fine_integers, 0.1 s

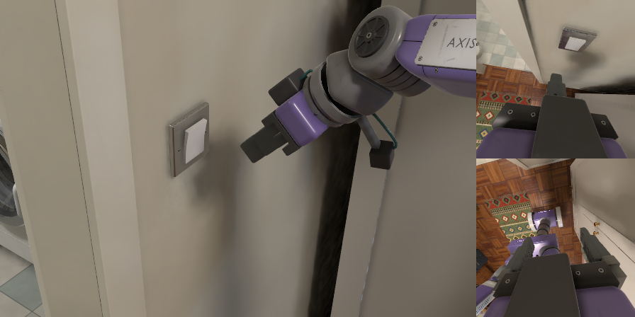R 366 -223 1431, 0 0 -100, 0 -100 0, 94. L 609 -6 1301, 68 0 -73, 0 -100 0, 0. Camera 301 516 1682, 45 -70 -55, -83 -55 2
36644,-22311,143062,31409,17,8,9400,60875,-569,130129,-29212,-22,-11446,0

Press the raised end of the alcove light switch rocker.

36661,-22330,143053,31416,18,3,9400,63945,-3293,129389,-28273,-69,-13761,24
